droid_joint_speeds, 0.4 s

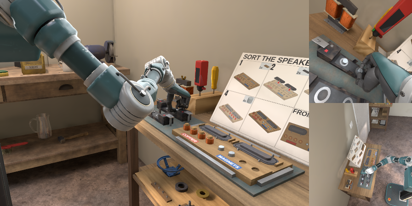R joints 38 25 -51 96 15 -77 50, 586 -47 21, 1 0 -100, 100 0 1, 3, tips 17 33 107, 19 59 109, 7 44 68, -10 40 60, -21 40 54. Torso joints 728. Base. Camera 58 -802 334, 46 84 -28, 88 -48 0

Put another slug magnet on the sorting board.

[0.01, 0.00, 0.01, 0.01, 0.01, -0.02, 0.00, 1.00, 0.000, 0.000, 0.000, 0.000, 0.000, 0.000, 0.000, 0.000, -0.006, 0.000, 0.001, -0.004, -0.002, 0.002, -0.006, 0.000, 0.000, 0.000, 0.000]
